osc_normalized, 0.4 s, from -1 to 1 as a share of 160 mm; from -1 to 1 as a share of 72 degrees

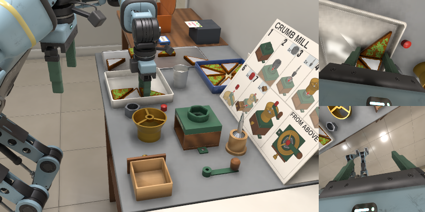R 354 -319 235, 0 0 -100, 0 -100 0, 110. L 516 -23 25, 0 1 -100, 26 -97 -1, 63. Base. Camera 552 -973 580, 1 84 -54, 100 1 4

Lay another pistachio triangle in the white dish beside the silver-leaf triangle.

[0.000, 0.000, 0.000, 0.000, 0.000, 0.000, -1.00, 0.003, -0.001, -0.018, 0.000, 0.000, 0.000, -0.11, 0.000, 0.000, 0.000]
